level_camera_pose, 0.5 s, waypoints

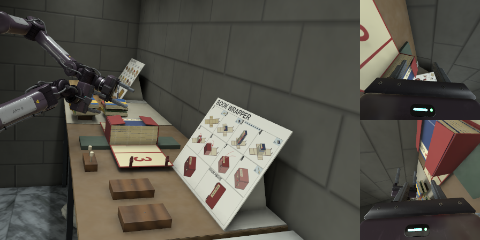R -295 293 1334, 53 33 78, -19 94 -28, 56. L -202 286 1478, 93 34 -15, 33 -94 -6, 70. Base. Camera 457, 3 24 97, 99 -11 0
R426573583553533578481594472056 L449572620593534485533406494070 B500500500

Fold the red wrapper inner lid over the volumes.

R427574584553534577481594472056 L450572620593534485534406495070 B482472553
